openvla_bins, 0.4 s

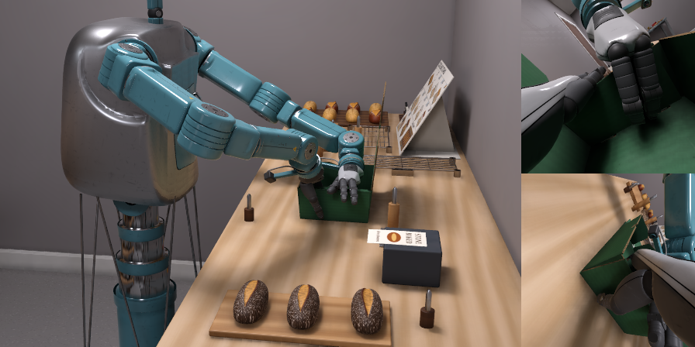R 145 95 1714, 31 93 22, 15 -28 95, 5, tips 15 40 123, 21 60 125, 3 59 125. L 199 101 1695, -10 98 -19, 0 19 98, 29, tips 56 -104 74, 27 -143 97, 4 -153 102. Base. Camera 593, 0 -96 -28

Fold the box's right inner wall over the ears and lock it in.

128 128 128 128 128 128 0 128 128 128 128 128 128 128 128 128 128 128 130 128 128 128 82 129 128 129 128 128 128 128 128 128 128 128 128
